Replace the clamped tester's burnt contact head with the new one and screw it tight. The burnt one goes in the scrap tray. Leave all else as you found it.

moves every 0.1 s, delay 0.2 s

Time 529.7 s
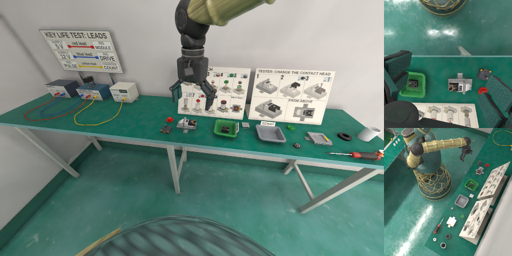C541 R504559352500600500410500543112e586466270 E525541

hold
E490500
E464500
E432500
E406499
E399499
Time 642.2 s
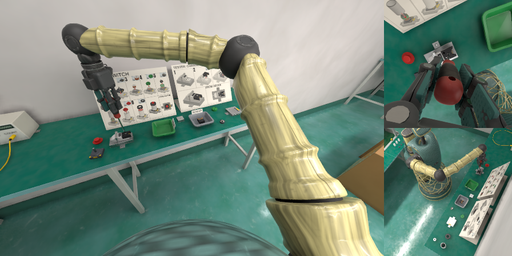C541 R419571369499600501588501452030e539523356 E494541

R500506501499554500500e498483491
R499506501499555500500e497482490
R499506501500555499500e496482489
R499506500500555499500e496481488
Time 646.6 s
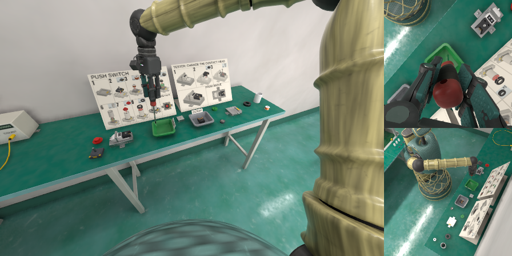C541 R467563382491599492426499567030e575484329 E494541

R558500516497505502500e548510495
R558499517497506502500e547512494
R559499517497506502500e545512492
R559500517497506502500e544513491
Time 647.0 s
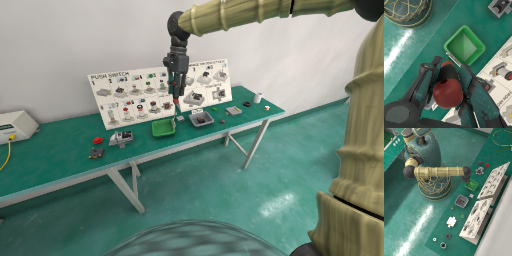C541 R493563390486598488432499573030e597489326 E494541

R558500517497506503500e542514490
R558500517497505503500e540515490
R558499517498505502500e538516489
R558499517498506502500e535516489
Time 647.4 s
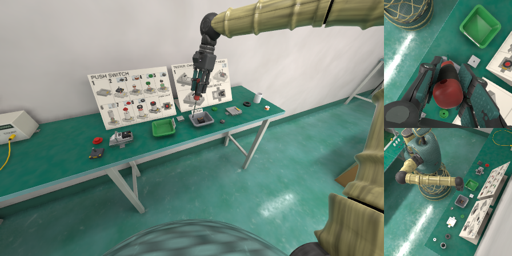C541 R519564397480597485439499579030e616495322 E494541

R558499517497506503500e533517489
R559499517497506503500e531517490
R559500518498506503500e528517490
R558501517498506502500e525517491
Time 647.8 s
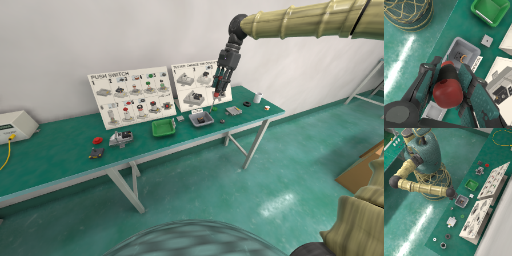C541 R548563406473595484447500585030e632503317 E494541

R557501517498506502500e523518492
R557503518498505503500e521517493
R557508518498506503500e519518495
R556513517499506503500e518519496
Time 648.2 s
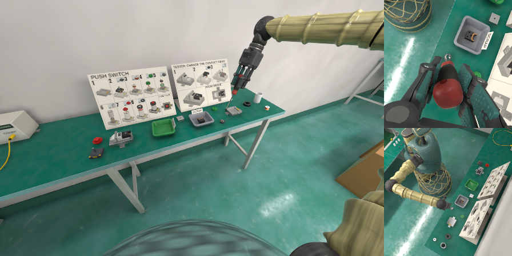C541 R571564412468593483454500589030e642511313 E494541

R549524515499505503500e517522498
R540533512499505503500e515523500
R525535508499504501500e511519501
R511531503
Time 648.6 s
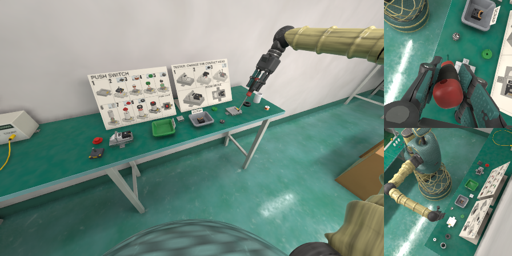C541 R593574419461591484461500592030e650520312 E494541

R501523500
R500518500
R505512502501500498500
R511509504502500496500
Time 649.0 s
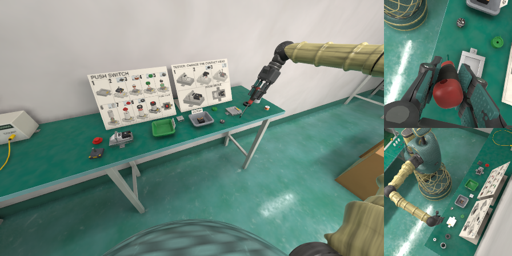C541 R596586420461591484463500593030e652525313 E494541

R517512506503500493500
R521517508504500489500
R524525510505500485500e498498501
R520526509505500487500
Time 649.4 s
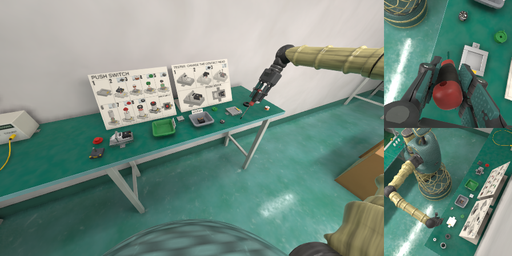C541 R603590422466593486463500593032e652525314 E494541

R517528508505500488500
R515529507505500488500
R513529505505500489500
R511528504505500489500e498500502
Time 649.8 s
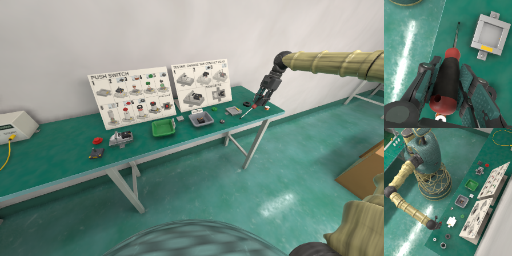C541 R611601426481598492463500593032e651526315 E494541

R508527503504500490500e498501503
R505525502503500491500e497500503
R502521501503500492500
R501517500503499493500
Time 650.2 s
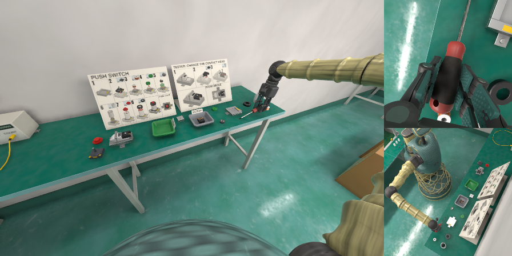C541 R615613427494600497463500593032e650526316 E494541

R500510500
R499504500501500498500
hold
hold
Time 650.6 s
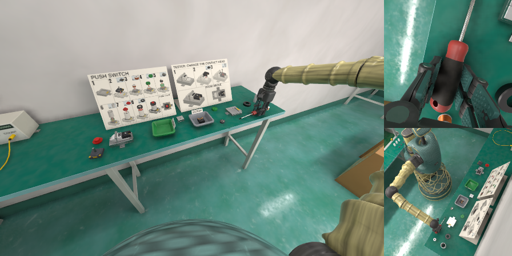C541 R616618428499600499463500593031e649526317 E494541

R499500500501500498522
hold
hold
R499499499500500500500
R499497499
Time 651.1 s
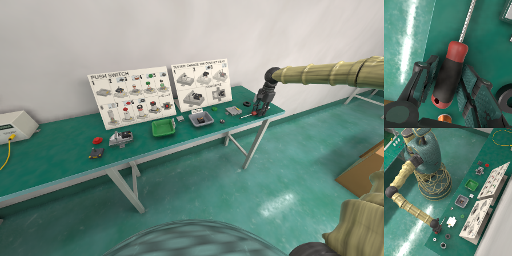C541 R616618428500600500463500593054e649526317 E494541

R500486500
R499472499e500492494
R496455495e501486489
R493444488e502480483
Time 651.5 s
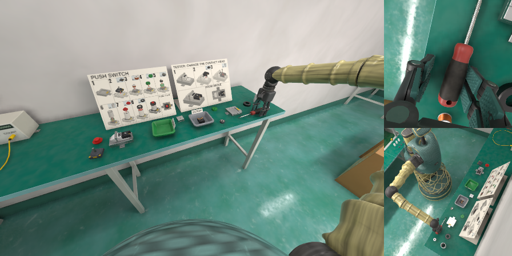C541 R615614427500600500463500593053e649524315 E494541

R487443476e506479476
R481451465e509481471
R484464469e507485476
R489477479e504490485
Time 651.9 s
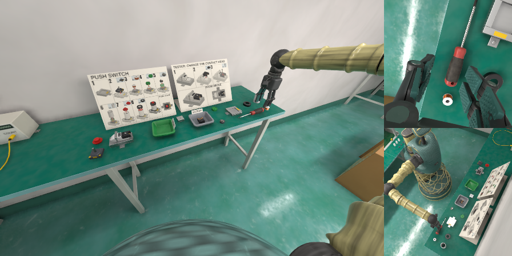C541 R612591420500600501463499593053e652515305 E494541

R494489490e502496494
hold
hold
hold
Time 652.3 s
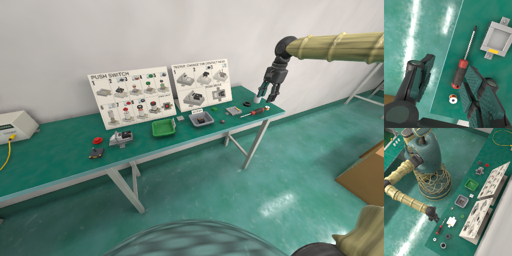C541 R608583412500600501463500593053e653513301 E494541

hold
hold
R498500499
hold
hold
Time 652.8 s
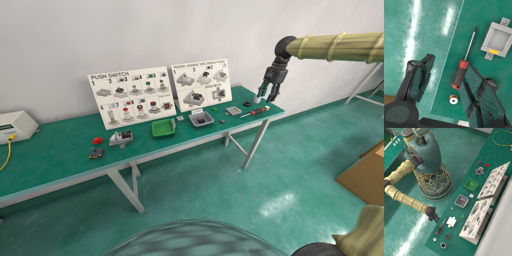C541 R607583412500600500463500593053e653513301 E494541

hold
hold
hold
hold
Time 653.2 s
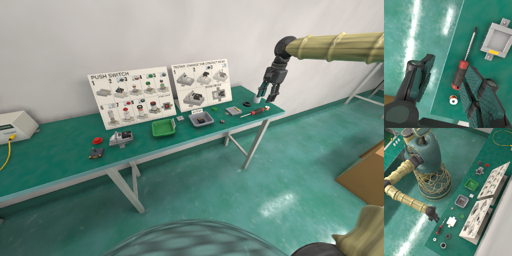C541 R607583412500600500463500593053e653513301 E494541

hold
hold
hold
hold
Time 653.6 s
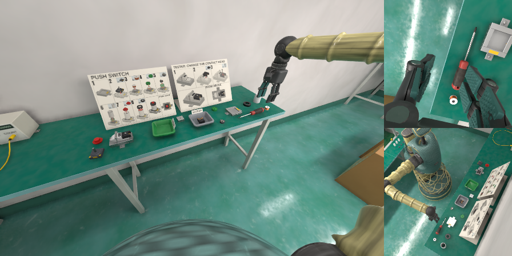C541 R607583412500600500463500593053e653513301 E494541

done
